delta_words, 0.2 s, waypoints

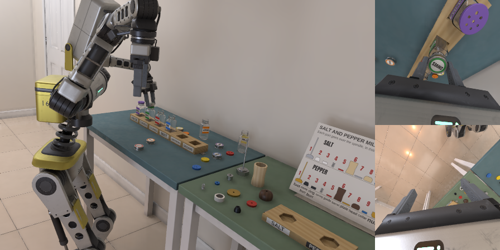R -111 203 905, 0 100 0, 0 0 100, 110. L -166 509 1862, 22 97 -12, 50 -1 87, 45. Base. Camera 644, 3 32 95, 100 -10 0

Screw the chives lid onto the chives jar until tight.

R right 0 L right 3 down 2 near 2 tipaway 3 tipleft 6 close 11 B500500500
